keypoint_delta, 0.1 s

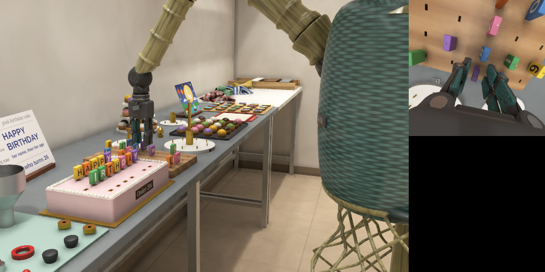R -230 375 1492, 0 100 0, -92 0 39, 34. Base. Camera 447, 0 23 97, 100 0 0

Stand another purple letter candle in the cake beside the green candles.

R501514500499499500499499500 B500500500
